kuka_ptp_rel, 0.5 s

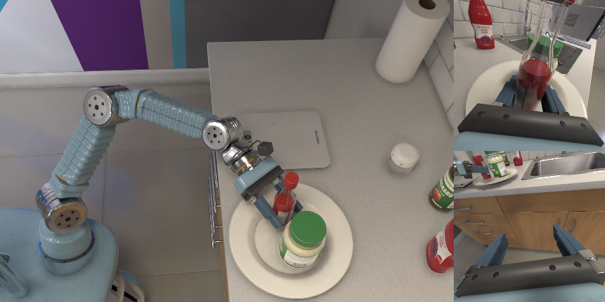R joints 0 -45 -2 123 20 48 133, 326 -252 928, 81 40 -42, 45 -89 2, 94. L joints 39 22 65 78 -2 33 142, 648 140 975, 72 -63 -28, -66 -75 0, 49. Torso joints 242. Camera 543 -318 1896, -4 54 -84, 99 15 5

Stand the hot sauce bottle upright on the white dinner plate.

L: PTP_REL {A1 2.05, A2 0.16, A3 1.07, A4 2.65, A5 1.11, A6 -2.01, A7 -1.64}
L: GRIP(29.6)
